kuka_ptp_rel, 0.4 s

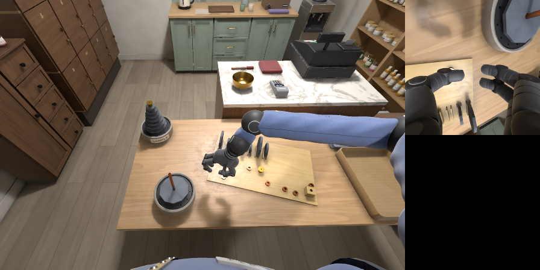R joints 64 43 -91 120 -62 -26 85, 576 -64 928, 9 30 -95, 31 90 31, 30, tips 0 -27 158, 15 25 160, -15 26 160. Torso joints 917. Base. Head 0 50. Camera 134 -6 1728, 64 0 -77, 0 -100 0

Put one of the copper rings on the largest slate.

PTP_REL {A1 5.17, A2 -4.19, A3 -4.62, A4 -3.99, A5 -8.81, A6 2.41, A7 -8.31}
